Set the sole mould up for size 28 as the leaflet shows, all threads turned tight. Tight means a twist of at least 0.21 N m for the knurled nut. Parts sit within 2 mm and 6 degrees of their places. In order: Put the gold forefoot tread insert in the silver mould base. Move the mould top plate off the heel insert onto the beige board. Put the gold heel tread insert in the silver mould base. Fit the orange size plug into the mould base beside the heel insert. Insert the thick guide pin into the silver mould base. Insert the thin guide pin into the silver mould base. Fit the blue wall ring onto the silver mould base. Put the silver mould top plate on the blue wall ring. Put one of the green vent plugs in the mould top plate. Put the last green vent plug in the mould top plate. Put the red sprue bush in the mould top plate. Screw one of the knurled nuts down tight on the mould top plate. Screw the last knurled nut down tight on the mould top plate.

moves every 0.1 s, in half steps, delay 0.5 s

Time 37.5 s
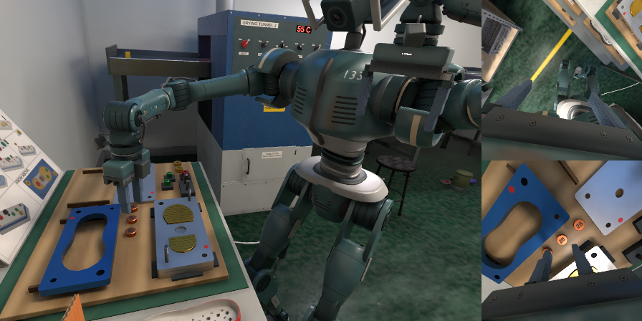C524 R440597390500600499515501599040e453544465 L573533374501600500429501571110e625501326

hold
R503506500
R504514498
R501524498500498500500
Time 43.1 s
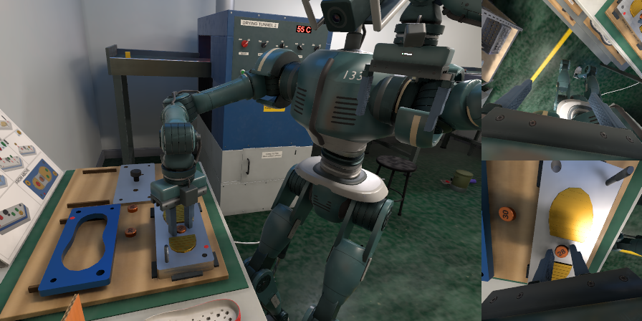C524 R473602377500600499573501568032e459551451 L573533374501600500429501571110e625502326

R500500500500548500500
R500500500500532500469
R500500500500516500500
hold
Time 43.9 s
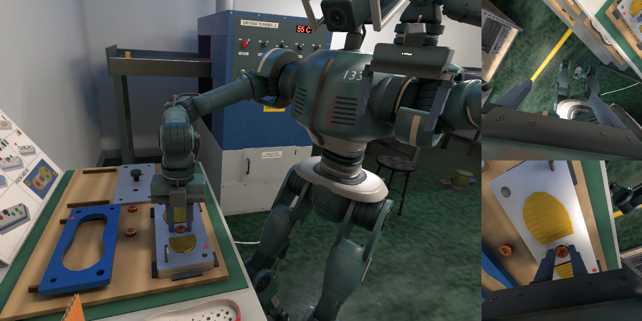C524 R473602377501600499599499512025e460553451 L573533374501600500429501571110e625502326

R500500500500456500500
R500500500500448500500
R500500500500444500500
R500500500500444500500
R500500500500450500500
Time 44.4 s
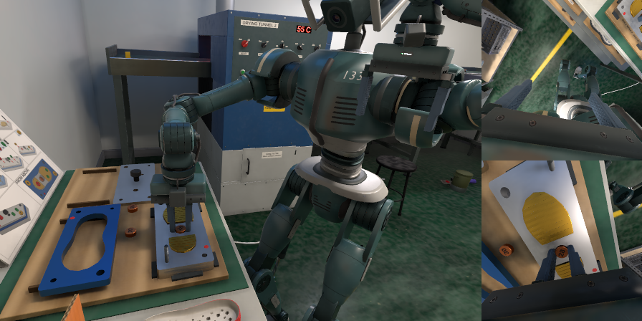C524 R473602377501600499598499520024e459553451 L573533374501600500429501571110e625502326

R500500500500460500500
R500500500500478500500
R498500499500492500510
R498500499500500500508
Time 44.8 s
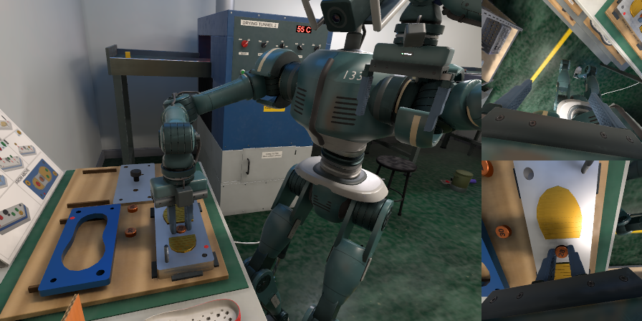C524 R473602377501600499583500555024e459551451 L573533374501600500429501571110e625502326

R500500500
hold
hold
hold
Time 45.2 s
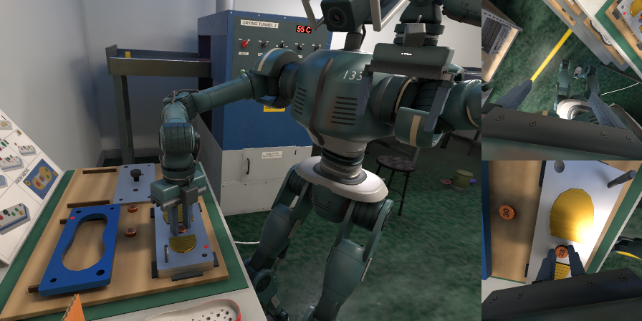C524 R473602377501600499568500573025e459550451 L573533374501600500429501571110e625502326

R500486500
R499468504
R497446522
R493436547500500500496
R488450575
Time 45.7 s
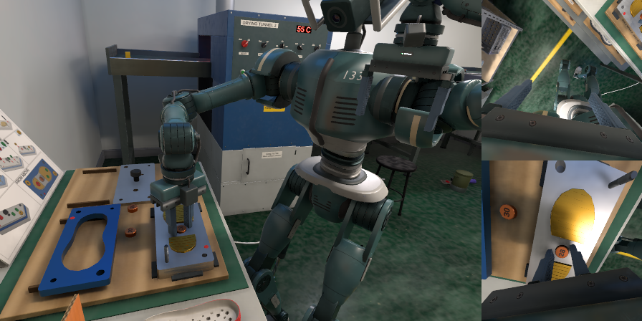C524 R473602377501600499568500573032e459550451 L573533374501600500429501571110e625502326

R486472596
R485490607
R485498610
R485502610
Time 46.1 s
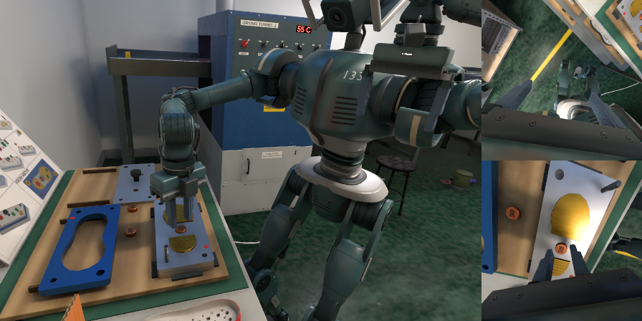C524 R472593380501600499568500573032e456546455 L573533374501600500429500571110e625502326

R486502608500498500500
R486502608
R487504601
R488510585501500498500
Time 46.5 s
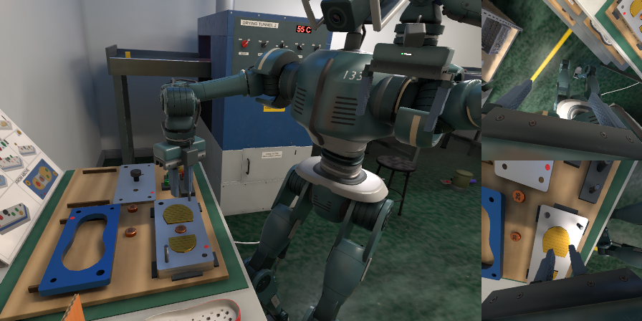C524 R469588400500600499568501573028e452544477 L573533374501600500429500571110e625502326

R491514565
R495518538
R498520516
R500516503
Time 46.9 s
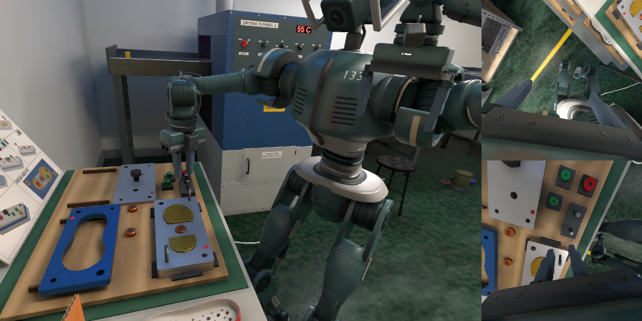C524 R466588424500600498568502574028e455541501 L573533374501600500429500571110e625502326

R498508499
hold
hold
hold
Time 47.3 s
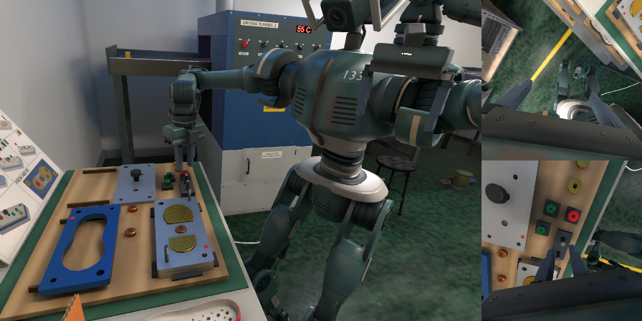C524 R465591435500600498568501574028e458538511 L573532374501600500429501571110e625502326

R500510500
R502522501
R502534501
R500540500
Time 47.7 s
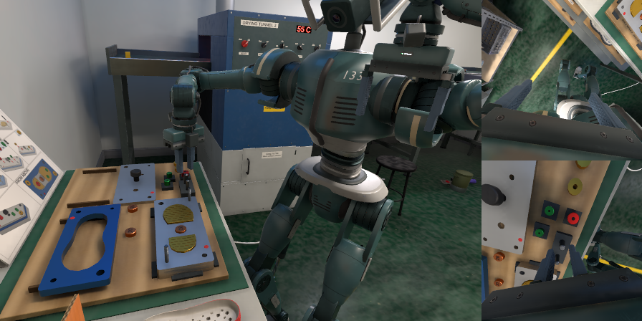C524 R464593435500600499568501574028e458539511 L573533374501600500429501571110e625502326

R500534500
R500520500
R500510500
hold
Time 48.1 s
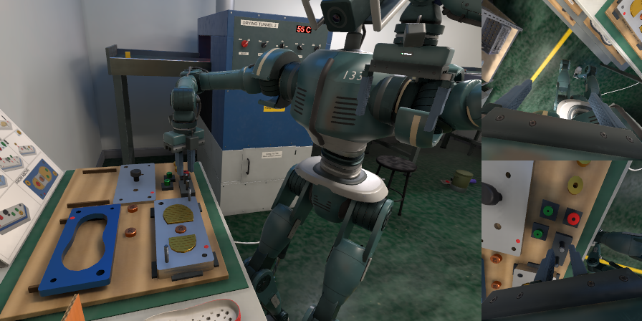C524 R465597436500600499568501574028e459540511 L573533374501600500429501571110e625502326

R500502500
R500500500502502501472
hold
R500500500500500500500
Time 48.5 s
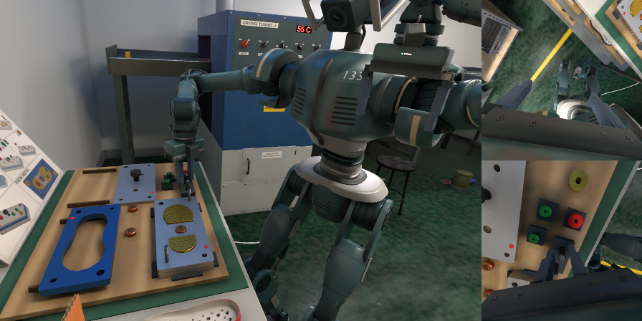C524 R465602435500600499568501574028e459541511 L573533374501600500429501571110e625502326

hold
hold
hold
hold
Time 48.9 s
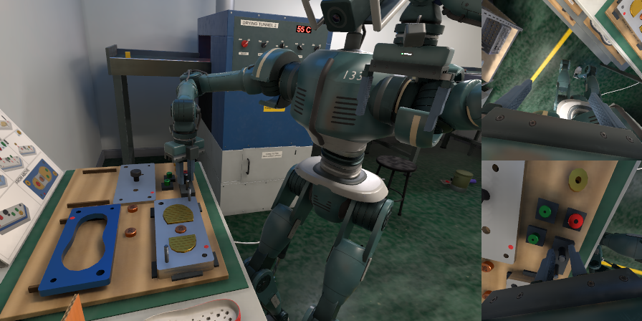C524 R465602435500600499568501573017e459542511 L573533374501600500429501571110e625502326

hold
R500488500
R500474500
R500448500
R497432493
R488442462
R478464428500498500500
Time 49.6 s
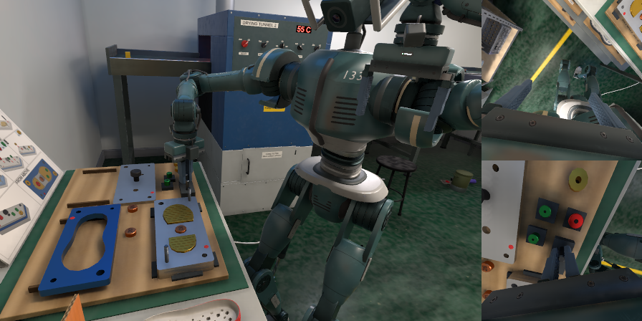C524 R465602435500600499568501573012e459541511 L573533374501600500429501571110e625502326

R472484409500496500500
R471496406500496500500
R474504410
R476508417499498502500
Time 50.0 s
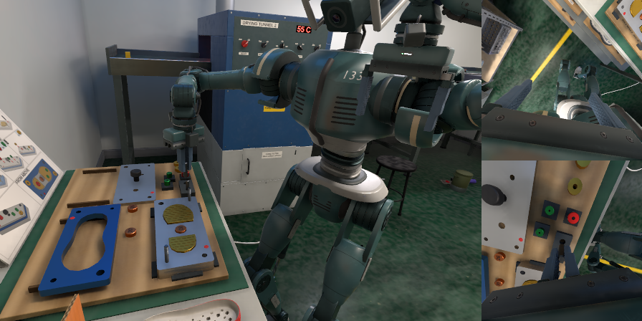C524 R464590433500600499568501573012e457540508 L573532374501600500429501571110e625502326

R480516434
R485522455499498502500
R492524477
R497520493
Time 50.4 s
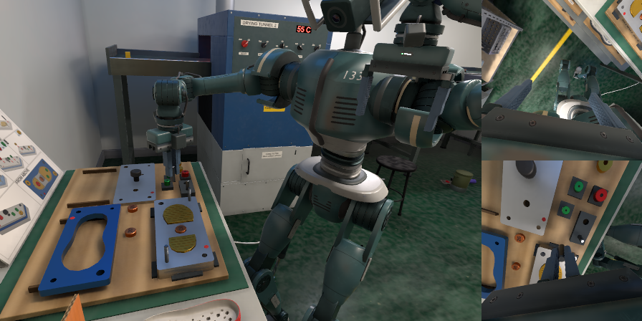C524 R458588413501600499566500575012e452544488 L573532374501600500429501571110e625502326

R500512500
R499506502
R500504500
hold
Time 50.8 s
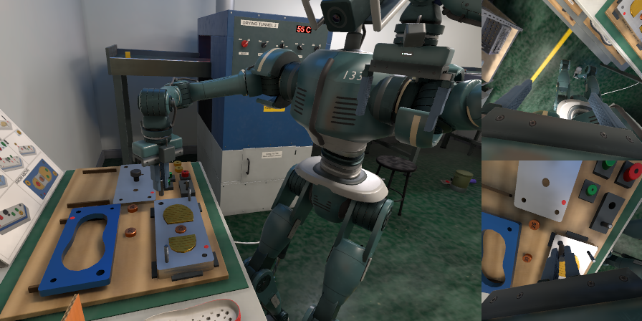C524 R455592403500600499565500576012e452546478 L573533374501600500429501571110e625502326

hold
hold
R500504500
R500508500
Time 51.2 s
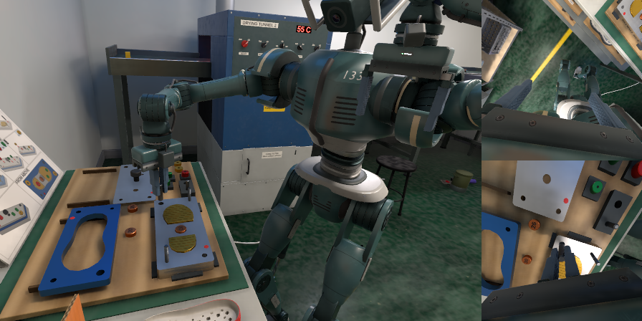C524 R455594403500600499565501576012e452547478 L573533374501600500429501571110e625502326

R502510501
R502508501
R500508500
R500510500
R500510500
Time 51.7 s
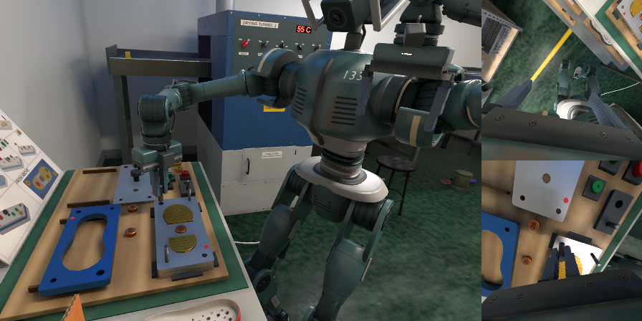C524 R455595402500600499565501576012e453547478 L573533374501600500429501571110e625502326

R500510500
R500514500
R500518500
R500512500
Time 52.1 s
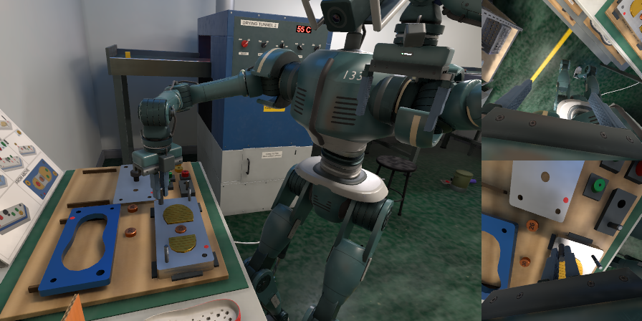C524 R455597403500600499565501576012e453548478 L573533374501600500429501571110e625502326

R500504500
hold
hold
R500502500500500500510
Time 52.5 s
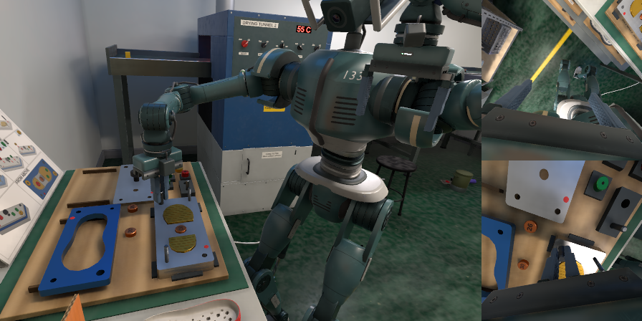C524 R455600403500600499565501576012e453549478 L573533374501600500429501571110e625502326

hold
hold
hold
hold
hold
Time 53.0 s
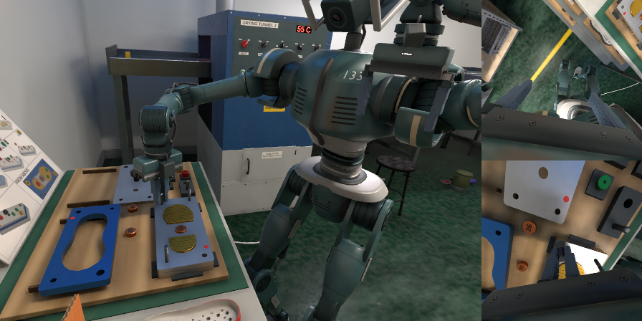C524 R455600403500600499565501576012e453549478 L573533374501600500429501571110e625502326

R500486500500500500503
R500470500
R500448503
R508434513
R524448542500502500500e495472538
R538474571
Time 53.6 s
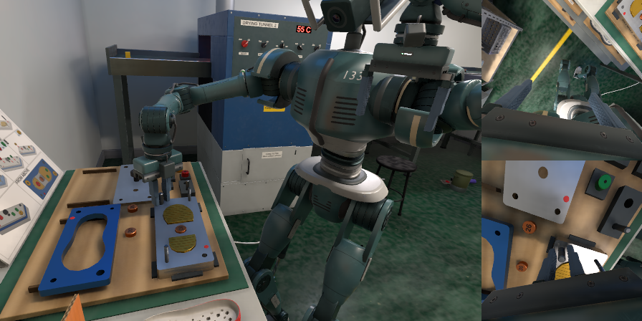C524 R455600403500600499565501576025e453549478 L573533374501600500429501571110e625502326

R546494584501504498500
R545504579
R538514564501502498500
R526522546501502498500
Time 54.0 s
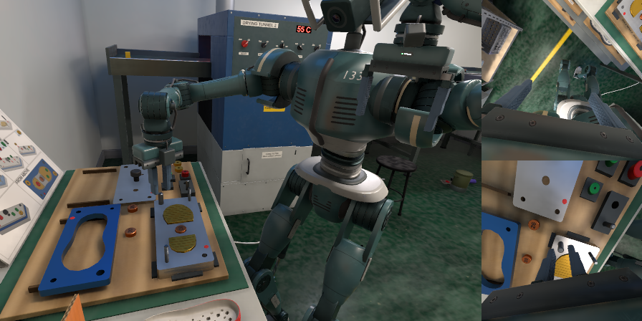C524 R456589405500600499565501576025e452544482 L573533374501600500429501571110e625502326

R513522527
R504520508
R502514501500500500500
R500508500
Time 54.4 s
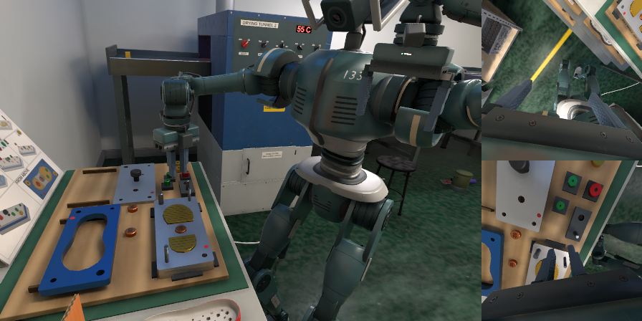C524 R465588421500600499567501574025e454542497 L573533374501600500429501571110e625502326

hold
hold
hold
R500510500
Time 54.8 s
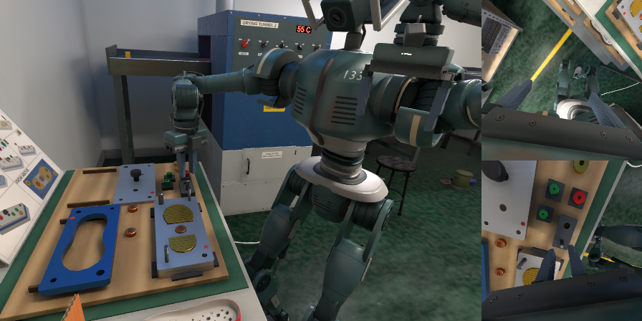C524 R468592426500600499568500574025e455543500 L573533374501600500429501571110e625502326

R500522500
R500534500
R500540500
R500534500
R500522500
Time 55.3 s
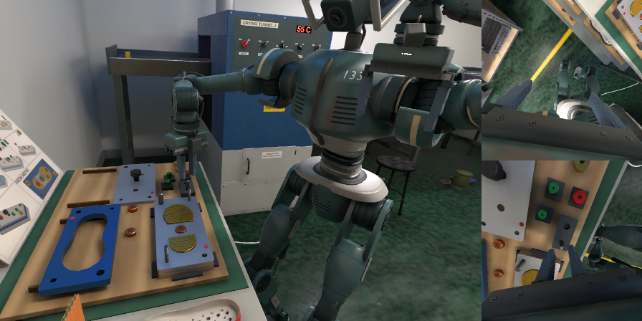C524 R468593426500600499568501573025e455543501 L573533374501600500429501571110e625502326

R501510498
R500504500
R500502500
R500502500500500500475
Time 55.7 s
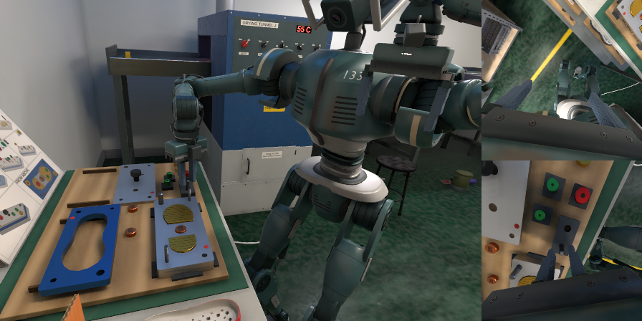C524 R468600426500600499568500574025e456546501 L573533374501600500429501571110e625502326

R500500500
hold
hold
hold
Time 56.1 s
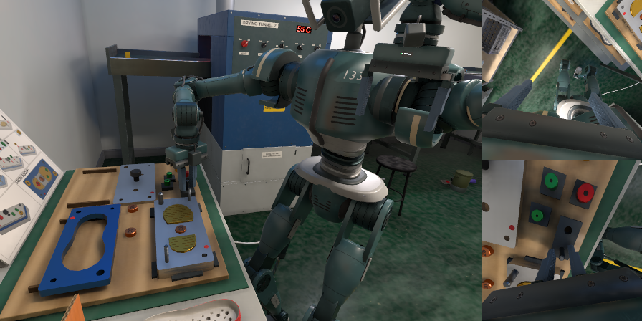C524 R468602426500600499568501573025e456546501 L573533374501600500429501571110e625502326

hold
hold
hold
R500486500
